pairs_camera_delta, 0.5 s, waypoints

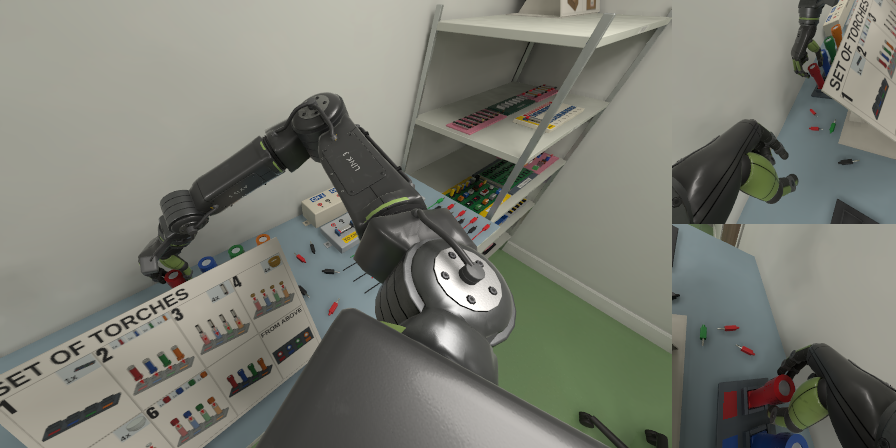R -378 125 577, 1 72 70, -100 -4 6, 43, tips 15 18 125, 24 76 126, 6 76 125, -10 40 66, -21 39 59. L -558 259 286, 0 72 70, -2 70 -72, 13, tips 15 -27 124, 15 -66 125, 7 -44 74, -10 -40 66, -21 -39 60. Base. Head -59 44. Camera 618, 0 -72 -70

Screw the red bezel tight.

R: position x=+0 y=+1 z=-1 grip=-11 thumb thumb_x=+0 thumb_y=+6 thumb_z=+0 index index_x=+0 index_y=-6 index_z=+0 middle middle_x=+0 middle_y=-5 middle_z=+0 ring ring_x=+0 ring_y=-1 ring_z=-1 little little_x=+0 little_y=+0 little_z=+0 | L: position x=+0 y=+0 z=+0 rotation rx=+0.0 ry=+0.1 rz=+0.4 grip=-1 thumb thumb_x=+0 thumb_y=+0 thumb_z=+0 index index_x=-1 index_y=+0 index_z=+0 middle middle_x=+0 middle_y=+0 middle_z=+0 ring ring_x=+0 ring_y=+0 ring_z=+0 little little_x=+0 little_y=+0 little_z=+0 | base forward=+0 left=-1 turn_left=+0.0 | head pan=+0.1 tilt=+0.0
